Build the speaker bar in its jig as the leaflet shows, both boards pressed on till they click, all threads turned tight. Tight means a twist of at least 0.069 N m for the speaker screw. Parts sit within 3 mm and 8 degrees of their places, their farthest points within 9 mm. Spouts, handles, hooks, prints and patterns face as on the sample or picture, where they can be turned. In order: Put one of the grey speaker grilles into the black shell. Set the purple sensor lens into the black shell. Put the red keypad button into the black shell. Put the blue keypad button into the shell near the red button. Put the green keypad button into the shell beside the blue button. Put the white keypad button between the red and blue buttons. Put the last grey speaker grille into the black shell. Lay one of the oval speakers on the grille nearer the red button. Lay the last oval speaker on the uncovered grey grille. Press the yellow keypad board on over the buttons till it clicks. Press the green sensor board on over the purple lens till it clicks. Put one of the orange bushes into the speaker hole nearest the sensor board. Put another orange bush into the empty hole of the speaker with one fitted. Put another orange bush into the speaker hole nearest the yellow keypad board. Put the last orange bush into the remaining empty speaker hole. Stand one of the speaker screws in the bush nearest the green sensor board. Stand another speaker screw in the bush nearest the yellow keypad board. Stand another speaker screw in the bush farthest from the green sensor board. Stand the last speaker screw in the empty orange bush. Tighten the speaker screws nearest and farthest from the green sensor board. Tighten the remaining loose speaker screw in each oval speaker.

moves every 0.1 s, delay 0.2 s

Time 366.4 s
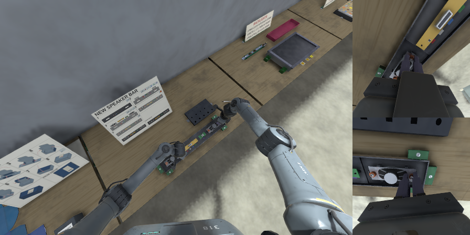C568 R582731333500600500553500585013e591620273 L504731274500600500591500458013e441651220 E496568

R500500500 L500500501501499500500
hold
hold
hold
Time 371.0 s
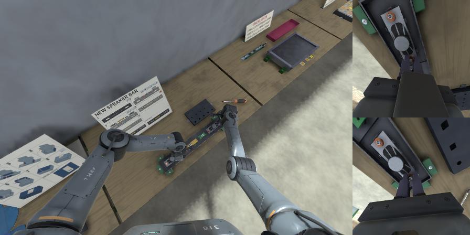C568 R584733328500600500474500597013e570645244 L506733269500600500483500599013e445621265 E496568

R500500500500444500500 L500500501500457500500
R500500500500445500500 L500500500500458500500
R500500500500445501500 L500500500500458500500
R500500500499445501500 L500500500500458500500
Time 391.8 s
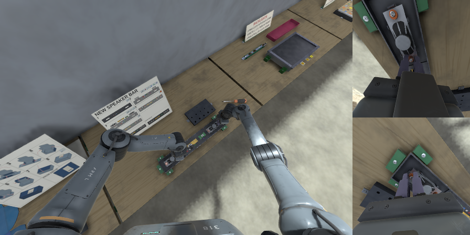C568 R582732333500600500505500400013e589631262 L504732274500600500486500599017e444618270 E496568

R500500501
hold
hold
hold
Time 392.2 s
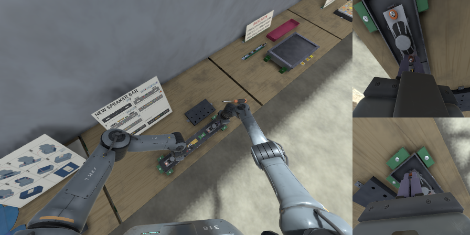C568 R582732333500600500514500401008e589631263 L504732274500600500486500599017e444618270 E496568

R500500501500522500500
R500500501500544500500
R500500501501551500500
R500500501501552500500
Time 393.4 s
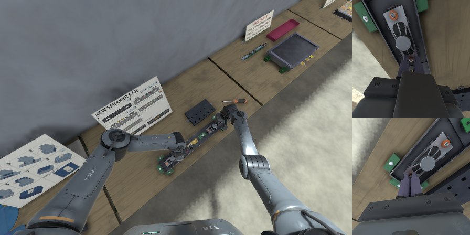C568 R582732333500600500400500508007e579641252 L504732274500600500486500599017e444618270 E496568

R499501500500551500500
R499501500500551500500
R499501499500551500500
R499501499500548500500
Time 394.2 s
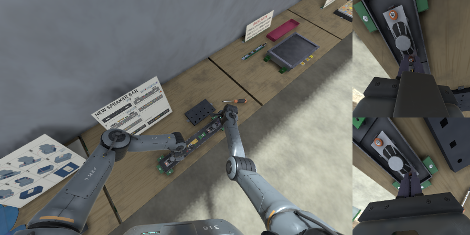C568 R582732333500600500486500599007e567643250 L504732274500600500486500599017e444618270 E496568

hold
R499501500500500500500
hold
R499501500500500500500
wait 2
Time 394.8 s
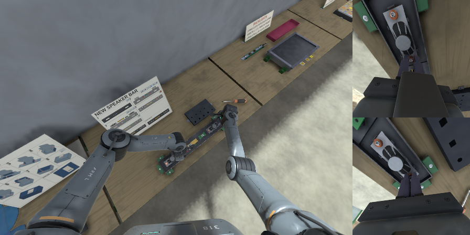C568 R582732333500600500487500599007e566643250 L504732274500600500486500599017e444618270 E496568

R499501500500500500500
hold
R499501500500500500500
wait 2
R499501500500500500500
hold
R499501500500500500500
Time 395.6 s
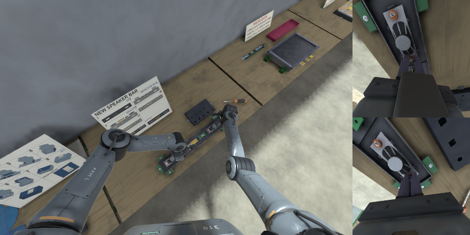C568 R582732333500600500488500599007e566643250 L504732274500600500486500599017e444618270 E496568

hold
hold
R499501500500499500510
R499501500500499500506
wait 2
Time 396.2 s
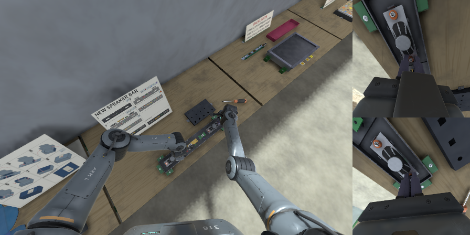C568 R582732333500600500490500599007e566643250 L504732274500600500486500599017e444618270 E496568

hold
R500499501500500500500
hold
hold
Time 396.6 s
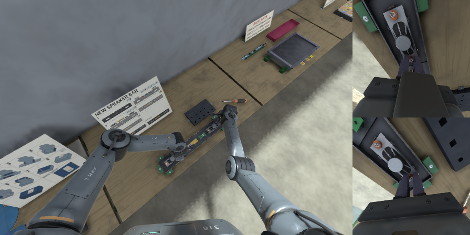C568 R582732333500600500489500599014e566643250 L504732274500600500486500599017e444618270 E496568

hold
hold
hold
R500500500500478500500
R500499500500456500500
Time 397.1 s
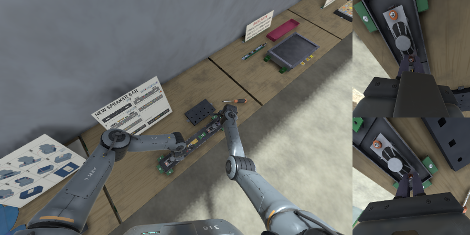C568 R582732333500600500489500599013e566643251 L504732274500600500486500599017e444618270 E496568

R502499499500449500500
R501500499500449501500
R500500500500449501500
R500500500500449500500
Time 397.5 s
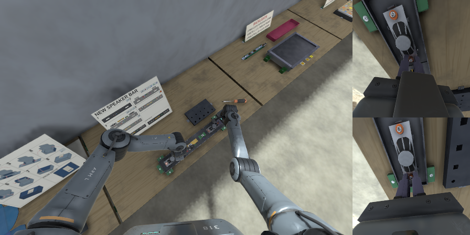C568 R582731333500600500433500574013e570644249 L504732274500600500486500599017e444618270 E496568

R500500500500449500500
R500500500500449500500
R500500501500449500500
R500500501500449501500
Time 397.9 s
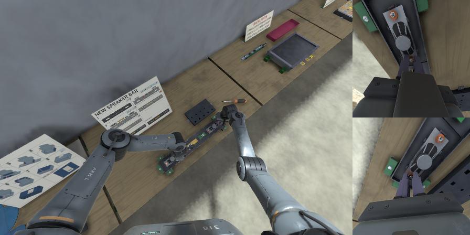C568 R582731333500600500400500505013e577642250 L504732274500600500486500599017e444618270 E496568

R500500501499449501500
R500500500500449500500
R500499500500450500500
R500500499500450500500
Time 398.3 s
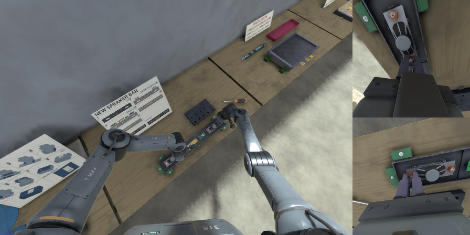C568 R582732333500600500426500433013e584638255 L504732274500600500486500599017e444618270 E496568

R500500501500449500500
R500501500499452500487
R500500500499471500500
R500500500500490500500
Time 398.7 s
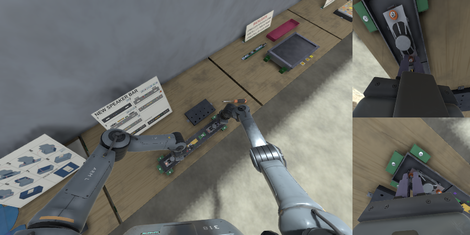C568 R582732333500600500494500400013e588633260 L504732274500600500486500599017e444618270 E496568

hold
hold
hold
hold
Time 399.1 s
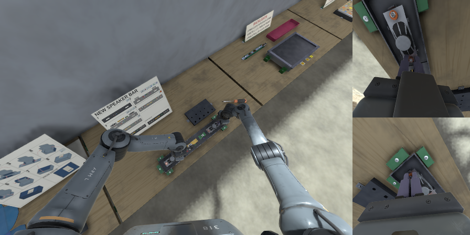C568 R582732333500600500511500401008e589631262 L504732274500600500486500599017e444618270 E496568

hold
R500499501500522500500
R500500501500544500500
R499500501501551500500
R500500500501552500500
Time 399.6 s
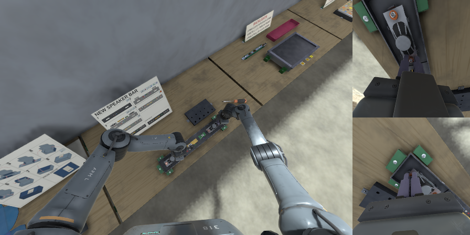C568 R582732333500600500489500401008e589632262 L504732274500600500486500599017e444618270 E496568

R500500500500552501500
R500500500500551501500
R500500500500551500500
R500501500500552500500
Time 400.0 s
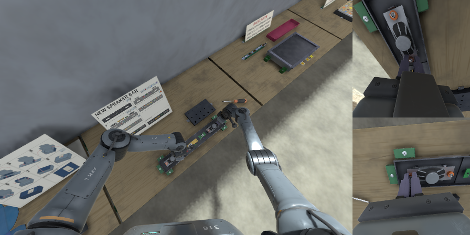C568 R582732333500600500422500438008e585637257 L504732274500600500486500599017e444618270 E496568

R500501500500552500500
R500501499500551500500
R499501499500551500500
R499501499500552500500
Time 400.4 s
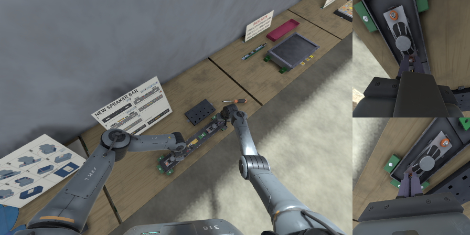C568 R582732333500600500401500512007e579641252 L504732274500600500486500599017e444618270 E496568

R499501500500551500500
R499501500500551500500
R499501500500551500500
R499501500500548500500
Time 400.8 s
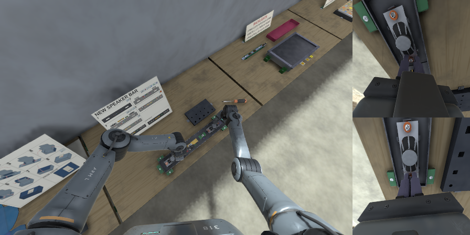C568 R582732333500600500438500578008e572644249 L504732274500600500486500599017e444618270 E496568

R499501500500530500500
hold
hold
R499501500500500500500
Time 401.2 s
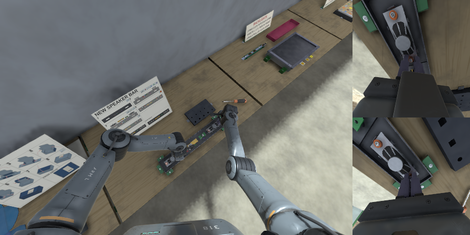C568 R582732333500600500489500599007e566643250 L504732274500600500486500599017e444618270 E496568

hold
R499501500500500500500
hold
hold
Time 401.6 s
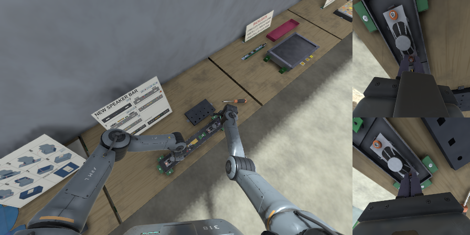C568 R582732333500600500491500600007e566643250 L504732274500600500486500599017e444618270 E496568

hold
R499501500500500500500
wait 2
R499501500500500500500
hold
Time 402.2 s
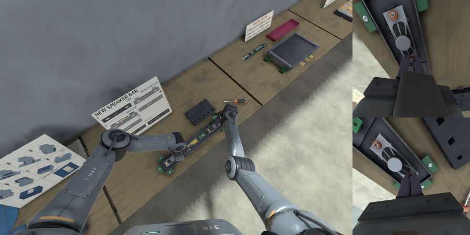C568 R582732333500600500492500600007e566643250 L504732274500600500486500599017e444618270 E496568

hold
R499501500500500500500
hold
R499501500500500500500
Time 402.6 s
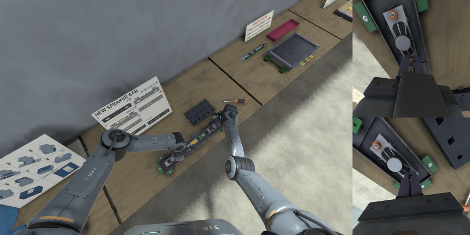C568 R582732333500600500493500600007e566643250 L504732274500600500486500599017e444618270 E496568

hold
hold
hold
R499501500500500500500
